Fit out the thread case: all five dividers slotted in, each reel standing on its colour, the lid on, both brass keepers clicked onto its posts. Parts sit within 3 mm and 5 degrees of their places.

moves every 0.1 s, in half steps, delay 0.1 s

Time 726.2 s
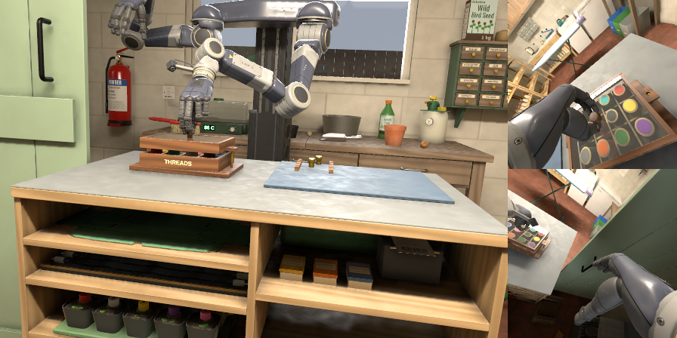C511 R400458604500600500463500407096t515488623i521606624m504606625r487607622l472604602e380449687 L459525526501600497518503598015t515470624i524439625m506439625r490457556l478459551e532504583

L503506503499500499500
L501516501497498497500
L501518501497498497500
L503510500
L503504500
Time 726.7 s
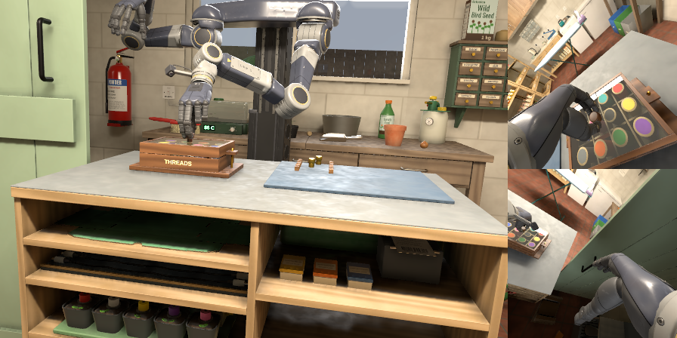C511 R400458604500600500463500407096t515488623i521606624m504606625r487607622l472604602e380449687 L459528526502600496518504598015t515470624i524439625m506439625r490457556l478459551e531505584

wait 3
Lt500492498i500503499m500504499
L504502501t500499500i500499500m500500501
Lt500501500i500498500m500498500
Lt500503500i500497500m500497499
Lt500504500i500497500m500496499
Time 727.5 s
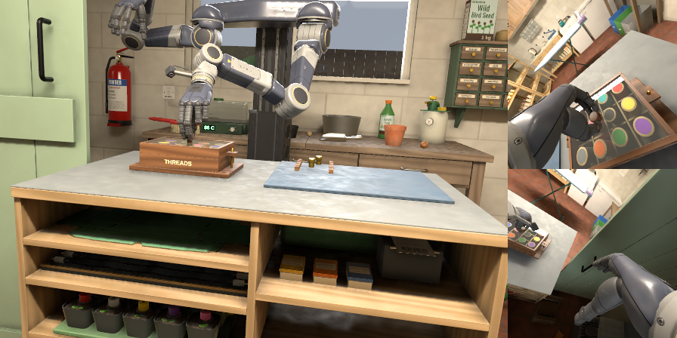C511 R400458604500600500463500407096t515488623i521606624m504606625r487607622l472604602e380449687 L459529526502600496517504598020t515472624i524437625m506437625r490457556l478459551e532505584

L501500501t500507500i500493500m500492500r500501502l500501501
Lt500505500r500503503l501503503
Li500495500r500501505l501502505
Lr500501503
Lr500500502l500500502
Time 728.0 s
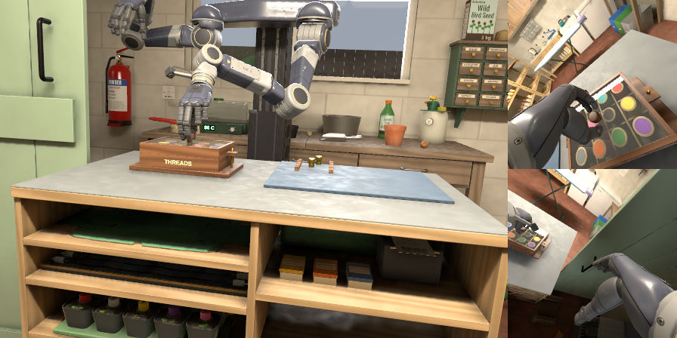C511 R400458604500600500463500407096t515488623i521606624m504606625r487607622l472604602e380449687 L459529526502600496517504598033t515478624i524429625m506429625r490459561l479461555e532505584

L504480501r500501505l500499503
L507452501
L530442507500502500500t500498500m500501500l500500503
L565452517501504501500t501493499i499503500m500504499r499500500l501500501e540510497
L592474521501506501500t500498500i499500500m500501500r500500501l500501501
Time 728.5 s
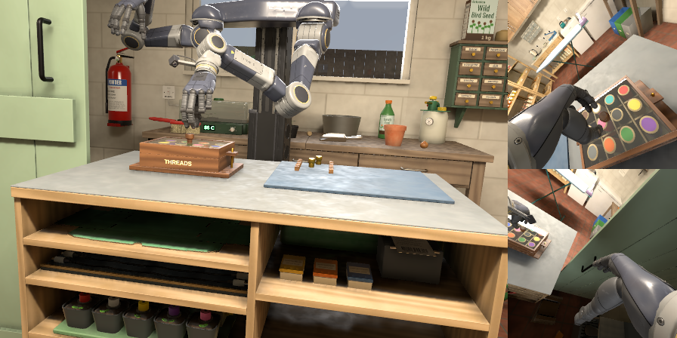C511 R400458604500600500463500407096t515488623i521606624m504606625r487607622l472604602e380449687 L468518528501600496519504598028t516474624i523431625m506431625r490460565l479461559e535505582

L603494523503508500500t500493499i500504500m500504499r500500499l500500499
L608504525503508500500t499500500i500501500m500501500r500500501l500500501
L606508526503506500500t500494499i500504499m500503499r500500499l501500499
L605510525503506500500t500504501i500499500m500498501r500500501l501500501
L603510523503508500500
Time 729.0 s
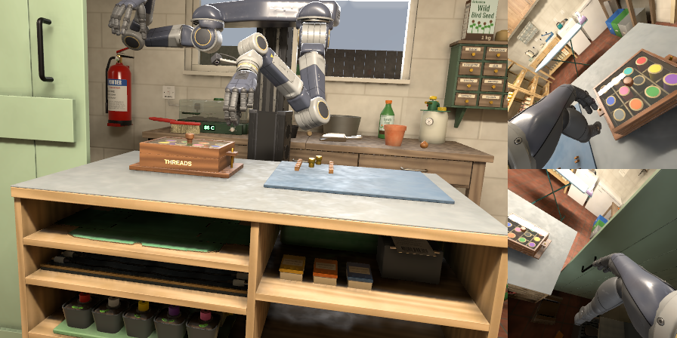C511 R400458604500600500463500407096t515488623i521606624m504606625r487607622l472604602e380449687 L494519534501600497525503597023t515471623i523433625m506433624r490460565l479461559e552516595

L605512525501508499500l500500501
L605514525501508499500
L603516523501506501500
L603516523501506501500
L603518523503508500500
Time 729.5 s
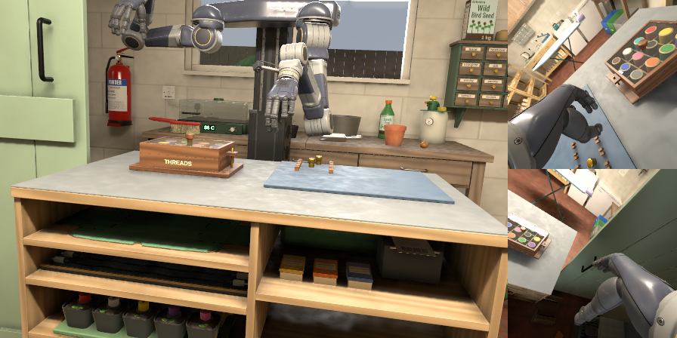C511 R400458604500600500463500407096t515488623i521606624m504606625r487607622l472604602e380449687 L525524541500600498533502595029t515475624i523431625m506431625r490460566l479461560e558524616

L603518523503508500500
L593518522501506499500
L575514518501506499500
L551508511
L525504505
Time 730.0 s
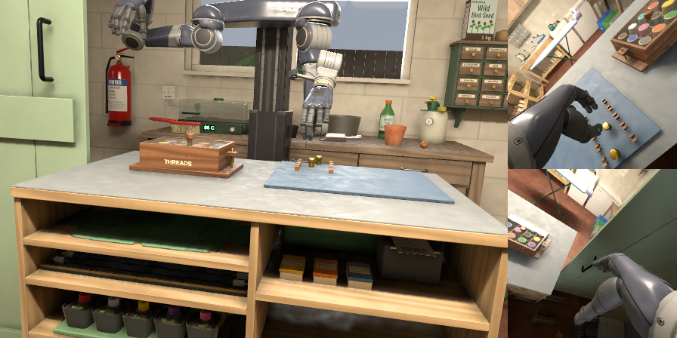C511 R400458604500600500463500407096t515488623i521606624m504606625r487607622l472604602e380449687 L544527545499600499537501593029t515475624i523431625m506431625r490460566l479461560e556526627

hold
hold
hold
L501520501
L501542501
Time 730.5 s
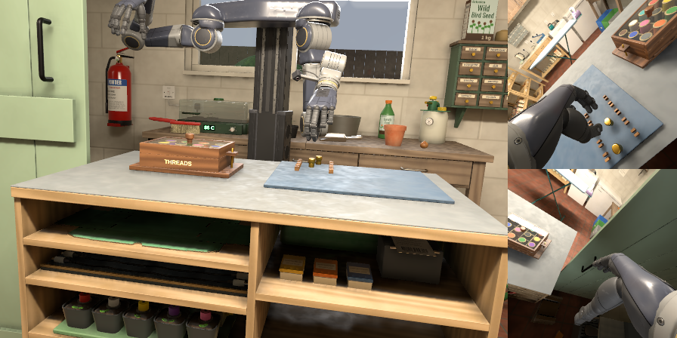C511 R400458604500600500463500407096t515488623i521606624m504606625r487607622l472604602e380449687 L544529545500600500537500593029t515475624i523431625m506431625r490460566l479461560e556526628

L501554501
L501556501
L503550503
L503538503
L501520501
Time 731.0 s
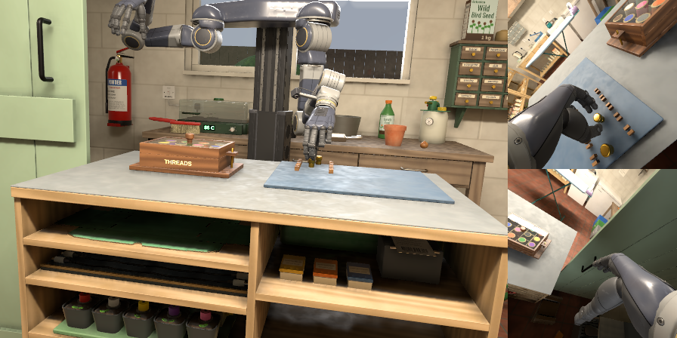C511 R400458604500600500463500407096t515488623i521606624m504606625r487607622l472604602e380449687 L544543545500600500537500593029t515475624i523431625m506431625r490460566l479461560e550526637

L501506501
hold
Lt500495500i500503500m500505500
Li500504500
Lt500495500m500506500
Lt500496500i500504500m500506500
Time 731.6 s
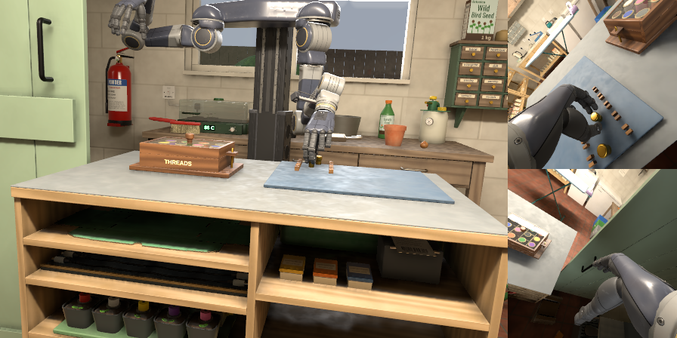C511 R400458604500600500463500407096t515488623i521606624m504606625r487607622l472604602e380449687 L544544545500600500537500593021t515471624i523434625m506436626r490460566l479461560e550526637

Lt500496500i500504500m500506500
Lt500496500i500504500m500506500
Lt500501500i500504500m500501499
Li500504500m500500499
Li500504500
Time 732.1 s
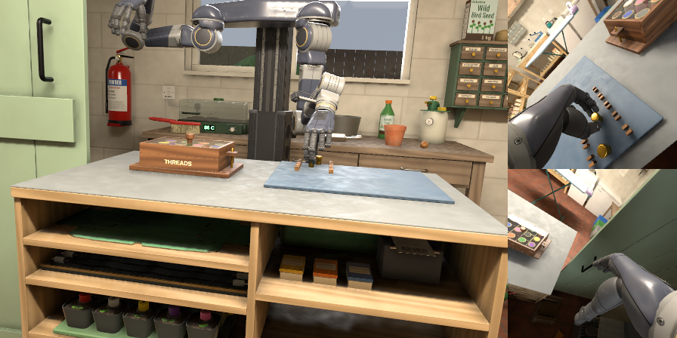C511 R400458604500600500463500407096t515488623i521606624m504606625r487607622l472604602e380449687 L544543545500600500537500593015t515470625i524440625m507440626r490460566l479461560e550526637

hold
Lt500492498i500501499m500503499r500500499l500500499
Lt501487497i499502499m500505498r500500497l500500497
Lt501490498m500504499l501500497
Lt501491497i499504498m499505498r500500497
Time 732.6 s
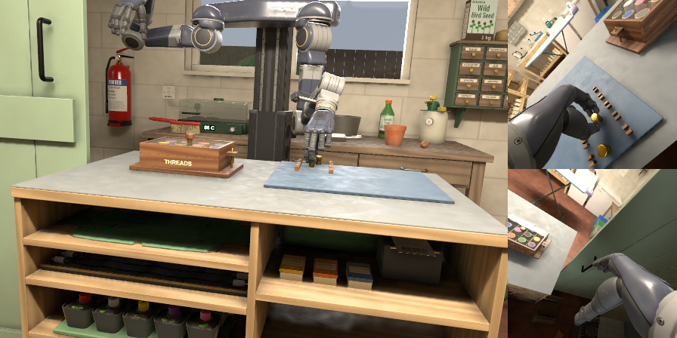C511 R400458604500600500463500407096t515488623i521606624m504606625r487607622l472604602e380449687 L544543545500600500537500593012t515468624i524441625m507441625r490460564l478461558e550526637

Lt501490497i499506498r500500497l501499498
Lt501489497m499506497l501500498
Lr500500497l500500498
L501494501r500500497l500500498
L503468500l500500498
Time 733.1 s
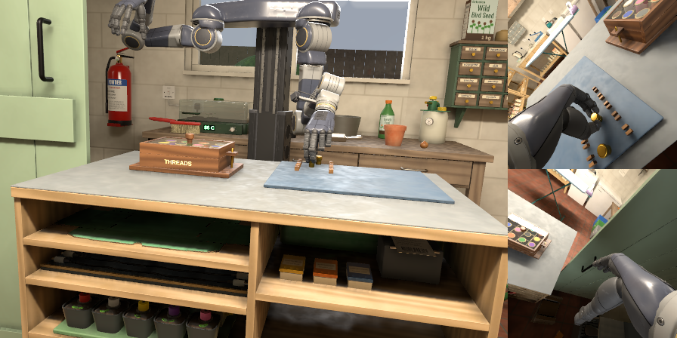C511 R400458604500600500463500407096t515488623i521606624m504606625r487607622l472604602e380449687 L544543545500600500537500593011t515468624i523441625m506442625r490460560l479460554e550526637

L503438500r500499497l500499498
L501412501
L496402501e548496426
L469416497500502500500t501488497i499506498r500499499l500499499
L442438493t501486496i499507498m500506498
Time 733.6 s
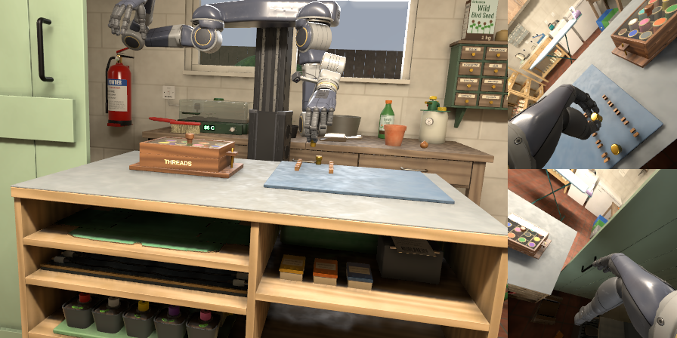C511 R400458604500600500463500407096t515488623i521606624m504606625r487607622l472604602e380449687 L543524545500600499537500593011t515468624i523441625m506442625r490459557l478459552e559525622

L415466492t501485495i499508497m500507497r499499499l500499499
L400490491500502500500t501487496i499507498r499499499
L395502489t501490497i499506498m500506498r500498499
L395502489499502501500
L397502491499504501500t501489497r500499500
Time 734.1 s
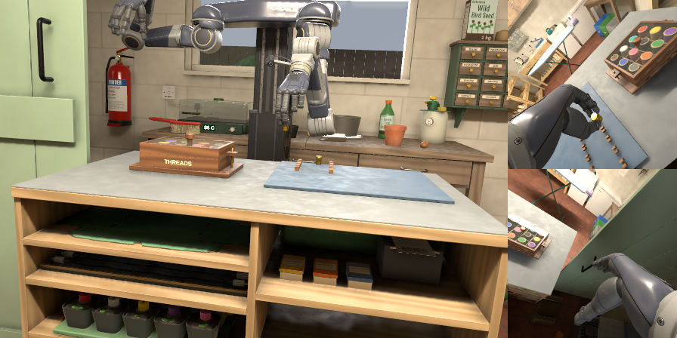C511 R400458604500600500463500407096t515488623i521606624m504606625r487607622l472604602e380449687 L518518542501600500539500592011t515467624i524442625m506441625r490457556l478458551e559522608

L398500489m500506497
L398500489499502501500t501487496i498507498m500507497
L398500489t502485495i498508497m500507496e471474444
L397500491499502501500t502484495
L397500491499502501500
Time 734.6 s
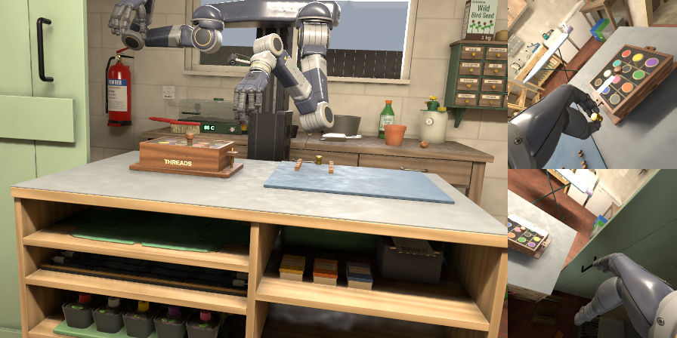C511 R400458604500600500463500407096t515488623i521606624m504606625r487607622l472604602e380449687 L489518539501600499541501591011t515467624i524442625m506442625r490457556l478458551e551515593

L398500489499502501500
L400500488499502501500
L398500489499504501500
L398500489
L400500488499502504500
